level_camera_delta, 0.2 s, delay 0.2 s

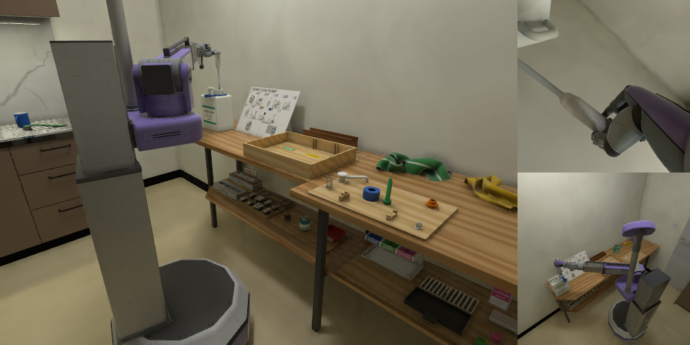R -253 1 1927, 82 1 58, -58 0 82, 8, tips 16 26 122, 15 66 123, 7 33 70, -8 28 64, -17 31 56. Base. Camera 1254, -1 37 93, 100 2 0

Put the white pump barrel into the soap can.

R500592500500500500492t504535484i507464486m500500500r500500499l501500501 B500500500
